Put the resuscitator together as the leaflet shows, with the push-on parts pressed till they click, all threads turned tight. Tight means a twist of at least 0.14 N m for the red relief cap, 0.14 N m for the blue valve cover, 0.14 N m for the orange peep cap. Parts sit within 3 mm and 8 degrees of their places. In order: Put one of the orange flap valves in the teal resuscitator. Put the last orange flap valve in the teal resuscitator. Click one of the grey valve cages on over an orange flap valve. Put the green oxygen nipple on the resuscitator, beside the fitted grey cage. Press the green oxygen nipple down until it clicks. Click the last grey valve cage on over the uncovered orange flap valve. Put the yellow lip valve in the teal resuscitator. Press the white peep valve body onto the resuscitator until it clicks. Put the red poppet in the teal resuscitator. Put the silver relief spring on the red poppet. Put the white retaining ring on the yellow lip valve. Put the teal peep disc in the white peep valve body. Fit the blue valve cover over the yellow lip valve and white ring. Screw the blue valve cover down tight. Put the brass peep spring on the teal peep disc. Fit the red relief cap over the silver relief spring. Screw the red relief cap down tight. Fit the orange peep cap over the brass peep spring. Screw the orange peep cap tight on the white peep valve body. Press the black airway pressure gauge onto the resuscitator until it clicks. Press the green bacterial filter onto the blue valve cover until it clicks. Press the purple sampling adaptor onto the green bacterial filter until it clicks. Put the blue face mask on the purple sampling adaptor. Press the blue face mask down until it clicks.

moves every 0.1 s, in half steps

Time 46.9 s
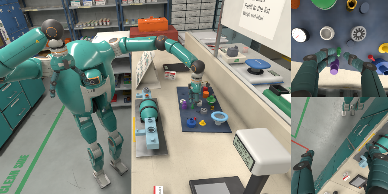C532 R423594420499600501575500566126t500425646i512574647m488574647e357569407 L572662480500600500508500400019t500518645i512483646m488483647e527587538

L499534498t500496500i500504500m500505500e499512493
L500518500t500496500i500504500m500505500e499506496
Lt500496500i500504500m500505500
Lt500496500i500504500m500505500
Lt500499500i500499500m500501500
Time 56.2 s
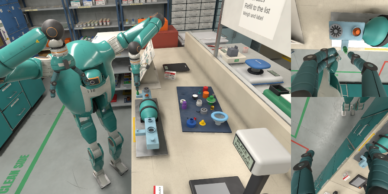C532 R423594420499600501575500566126t500425646i512574647m488574647e357569407 L486638501500600499506499400032t500531650i512483646m488482646e521557563

Lt500489496
Lt500489496
hold
hold
hold
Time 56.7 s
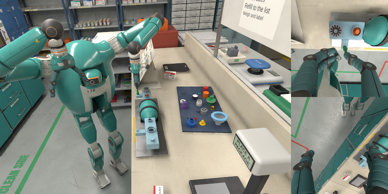C532 R423594420499600501575500566126t500425646i512574647m488574647e357569407 L486638501500600500506500400020t500520646i512483646m488482646e521557563

L503486500
L512472498
L546472493
L584482488t500504499i500495500m500496500
L605492486t500512499i500487500m500488500
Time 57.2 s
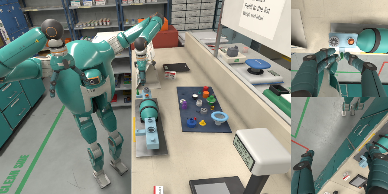C532 R423594420499600501575500566126t500425646i512574647m488574647e357569407 L498632499500600499506499400024t500521645i512480646m488480646e521558568

L611496484t500511500
L614502484e505514506
L614504484502500499500e505510496
L613506483e507512486
L613508483e509516480
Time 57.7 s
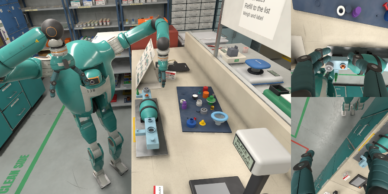C532 R423594420499600501575500566126t500425646i512574647m488574647e357569407 L529633496499600500506500400044t500531646i512470646m488470646e523562569

L613512483e508514472
L613510483
L611512484
L611514484
L613516483
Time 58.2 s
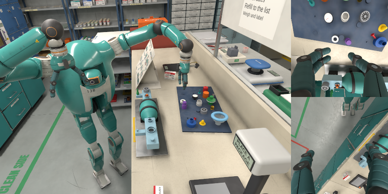C532 R423594420499600501575500566126t500425646i512574647m488574647e357569407 L559635492500600500506500400044t500531646i512470646m488470646e526567559

L611520484500500500500
L598520484
L584520486
L568520488
L548522492
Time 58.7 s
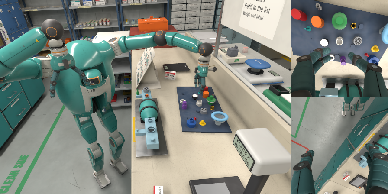C532 R423594420499600501575500566126t500425646i512574647m488574647e357569407 L582641489499600500506500400044t500531646i512470646m488470646e526579540

L529518494
L513510497
hold
hold
B501499500
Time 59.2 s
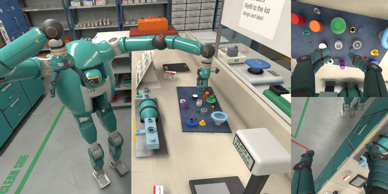C532 R423594420499600501575500566126t500425646i512574647m488574647e357569407 L584642489500600500506500400044t500531646i512470646m488470646e525583534

B507495498
B519489494
B529483491
B531481491
B524486494
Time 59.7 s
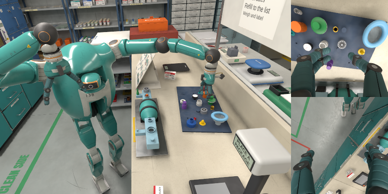C532 R423595405499600501577500564126t500425646i512574647m488574647e356569396 L586643470499600501503501400044t500531646i512470646m488470646e527583519

hold
hold
hold
hold
hold
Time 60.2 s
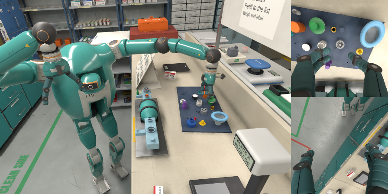C532 R422594405499600501577500564126t500425646i512574647m488574647e356569394 L586642470500600500503500400044t500531646i512470646m488470646e528583517

hold
hold
hold
hold
hold
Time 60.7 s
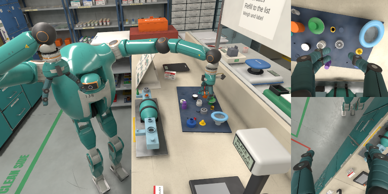C532 R422594405499600501577500564126t500425646i512574647m488574647e356569393 L586642470500600500503500400044t500531646i512470646m488470646e528583516

L500492497
L500488500
L500518500
L500554500
L500560500
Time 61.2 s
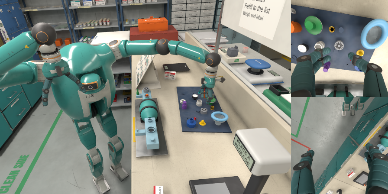C532 R422594405499600501577500564126t500425646i512574647m488574647e356569393 L586648470500600501503501400044t500531646i512470646m488470646e528585516

L502542499
L500524500
R498498501 L499514498
L500506500
L500504500
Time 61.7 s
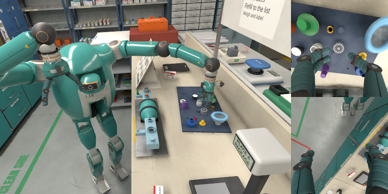C532 R422594405499600501577500564126t500425646i512574647m488574647e356569393 L586653469500600500503500400044t500531646i512470646m488470646e529589516

L500502500
hold
hold
L498512501
L500528503
L500542503
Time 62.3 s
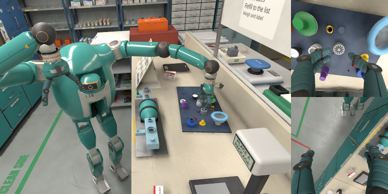C532 R422594405499600501577500564126t500425646i512574647m488574647e356569393 L586657470500600500503500400044t500531646i512470646m488470646e529590517

L498548501t500496500i500504500m500504500
L498544501t500495500m500505500
L500534500t500495500i500504500
L502518499t500495500i500504500m500505500
Lt500495500i500504500m500505500
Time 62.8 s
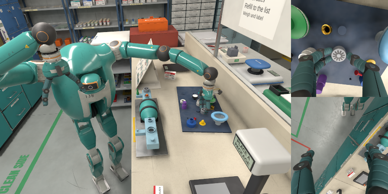C532 R422594405499600501577500564126t500425646i512574647m488574647e356569393 L586666470500600500503500400033t500525646i512475646m488475646e529595516

Lt500499500i500504500m500501500
Lt500496499i500502500m500502500
Lt500490496i500506498m500507498
Lt500483494i500510497m500511496
Lt500483494i500511497m500512496
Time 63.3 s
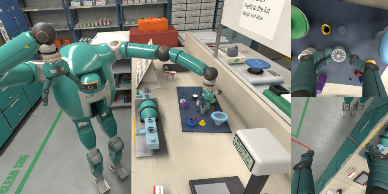C532 R422594405499600501577500564126t500425646i512574647m488574647e356569393 L586666470500600500503500400030t500523645i512476646m488476646e529595516

Li500512497m500513497
R500500500 L500498500
L498486501
L496472501500502500500m500513496
L478460505500508500500
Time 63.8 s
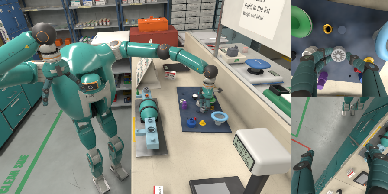C532 R423594405499600501577500564126t500425646i512574647m488574647e356569393 L585662470500600500502500400029t500523645i512476646m488477647e529593517

L456456510500514500500
L439454517500520500500
L420458522498526501500
L404460524500530503500
L399464525501532502500e495450569
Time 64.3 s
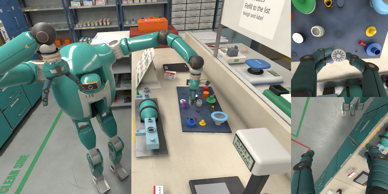C532 R422594405499600501577500564126t500425646i512574647m488574647e356569393 L565651475500600500480500402029t500523645i512476646m488477647e532578537

L398466524501534502500
L398470524500534503500
L397474525500534503500
L397474525501534502500
L397474525501534502500
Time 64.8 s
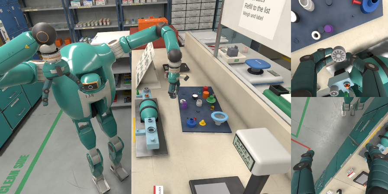C532 R423594405499600501577500564126t500425646i512574647m488574647e356569393 L540644480500600500454500411029t500523645i512476646m488477647e529569552

L397476525501534502500
L397480525500534503500
L395484526500534503500e491484518
L404486524501530502500e493484511
L416490520501526502500e494486499
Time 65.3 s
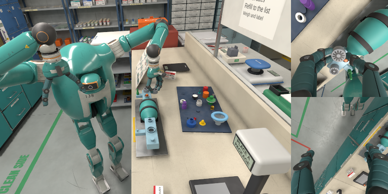C532 R423594405499600501577500564126t500425646i512574647m488574647e356569393 L513639487501600500429500430029t500523645i512476646m488477647e527565558

L433498516501522502500
L453504512501516502500
L471506506500510503500
L484506503
L491506502501502502500
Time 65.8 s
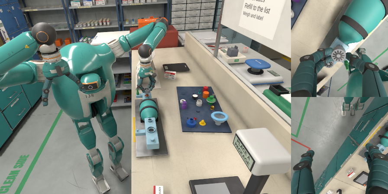C532 R423594405499600501577500564126t500425646i512574647m488574647e356569393 L501639489500600500420500439029t500523645i512476646m488477647e527564557

L498504501
L500502500
hold
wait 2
L500510500500500497500
L500520500
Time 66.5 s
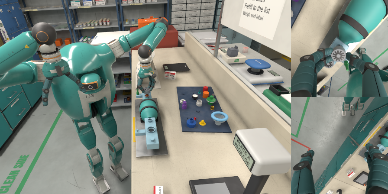C532 R422594405499600501577500564126t500425646i512574647m488574647e356568393 L501640489500600501420500440029t500523645i512476646m488477647e527565556

L500524500503500497500
L502522499503500497500
L500518497
L499514498
L498510501
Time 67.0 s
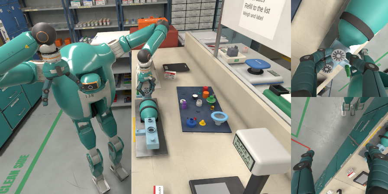C532 R422594405499600501577500564126t500425646i512574647m488574647e356568393 L501646489502600502420503440029t500523645i512476646m488477647e528566553

hold
hold
hold
L502502499t500475489i500519494m500519493
L500508500t500466482i500526489m500527488
L500512500i500527489
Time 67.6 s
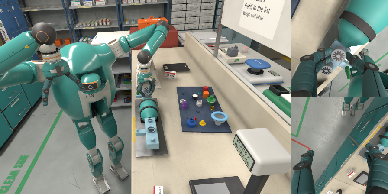C532 R422594405499600501577500564126t500425646i512574647m488574647e356568393 L501647489502600502420503440028t500522644i512477646m488477646e528567553

L501514502t500466481i500527489m500528488
L501520502t500466482m500528489
L501522502
L501524502
L503524503
hold
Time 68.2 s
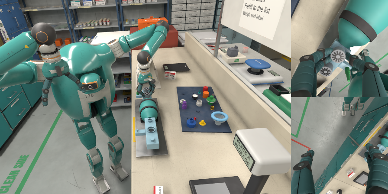C532 R422594405499600501577500564126t500425646i512574647m488574647e356569393 L501648489503600502420503440027t500521644i512476645m488476646e528567553

hold
hold
L503508503
L503496503
L503494503
hold
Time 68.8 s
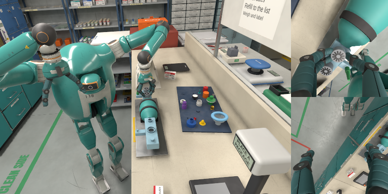C532 R423594405499600501577500564126t500425646i512574647m488574647e356569393 L501647489502600502420503440028t500521644i512477645m488477646e528567553

hold
hold
L501498502t500473488i500520493m500521492
L501500502502498499500t500490497i500507498m500508498
Lt500501500i500499500m500499500
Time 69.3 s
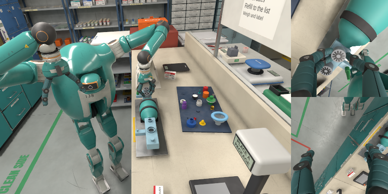C532 R422594405499600501577500564126t500425646i512574647m488574647e356568393 L501647489502600502421503439030t500523645i512476646m488476646e528567553

Lt500502500i500498500m500498500
Lt500502500i500497500m500497500
Lt500503500i500496500m500496500
Lt500505500i500495500m500496500
Lt500506500i500497501
L500498500t500504500m500498500
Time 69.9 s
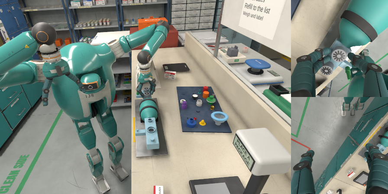C532 R422594405499600501577500564126t500425646i512574647m488574647e356568393 L501647489502600503421504439043t500530645i512470646m488471647e528567553

L500486500498500501500
L505472496497498503500
L527464483495494504500
L555464466497488503500t500497500i500504500m500504500
L577476452498484501500t500489500i500512500m500512500
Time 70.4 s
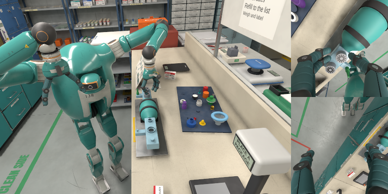C532 R422594405499600501577500564126t500425646i512574647m488574647e356568393 L509639485500600500425500434041t500530645i512472647m488472647e528566555

L588490446498482501500m500511500e504504471
L591502444500480500500t500496499i500503499m500503499e505504459
L591508444500480500500t500485495i500512496m500512496e506510451
L589514445499480498500t500497499i500503499m500503499e505512449
L588520446499480498500t500486496i500512497m500512497
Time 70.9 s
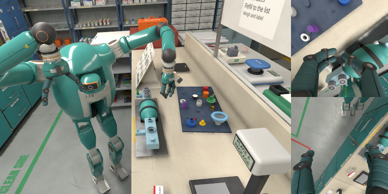C532 R422594405499600501577500564126t500425646i512574647m488574647e356568393 L533641470499600500438499422013t500515643i512485645m488485645e529568545

L585530449500482497500t500504503i500497502m500497502
L574534452500484497500t500495499i500504499m500504499
L550530467499490498500t500507503i500494502m500494502
L527524483499494498500
L511514494
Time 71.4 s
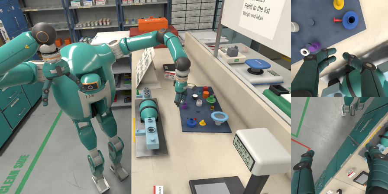C532 R423594405499600501577500564126t500425646i512574647m488574647e356569393 L547647462499600500446500416015t500516644i512484646m488484646e530574532

L502506499t500503501
hold
hold
hold
B507498504
B520495510
